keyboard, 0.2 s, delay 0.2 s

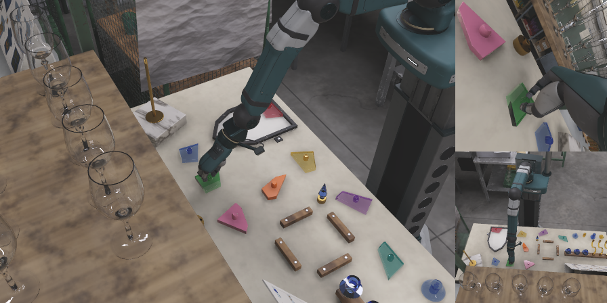R -70 1119 954, -17 96 20, -76 0 -65, 7, tips 16 29 124, 16 58 126, 7 44 65. Camera 1151, -1 73 69, 100 1 0

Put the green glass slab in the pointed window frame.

> f2 i1 q2 j1 x7 thumb 1 -3 1 index 0 3 1
